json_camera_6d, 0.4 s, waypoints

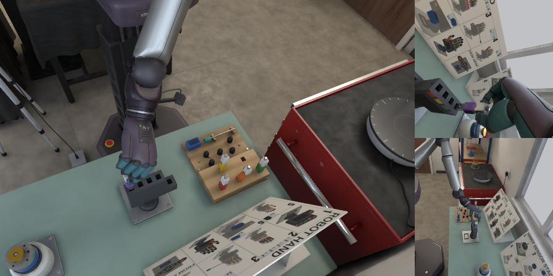R -178 81 659, -56 66 49, 46 75 -48, 7, tips 15 31 124, 15 62 125, 7 45 62, -10 43 56, -22 41 51. Base. Camera 839, 11 -53 -84
{"arm": {"position": [-0.178, 0.081, 0.659], "rotation": [0.683, 0.044, 0.729, 0.463, 0.746, -0.479], "gripper": 0.007, "thumb": [0.015, 0.031, 0.124], "index": [0.015, 0.062, 0.125], "middle": [0.007, 0.045, 0.062], "ring": [-0.010, 0.043, 0.056], "little": [-0.022, 0.041, 0.051]}, "base": [0.000, 0.000, 0.000]}

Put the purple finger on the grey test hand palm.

{"arm": {"position": [-0.177, 0.083, 0.662], "rotation": [0.683, 0.044, 0.729, 0.463, 0.746, -0.479], "gripper": 0.000, "thumb": [0.016, 0.046, 0.119], "index": [0.017, 0.048, 0.120], "middle": [0.007, 0.045, 0.062], "ring": [-0.010, 0.042, 0.056], "little": [-0.021, 0.041, 0.051]}, "base": [0.000, 0.000, 0.000]}
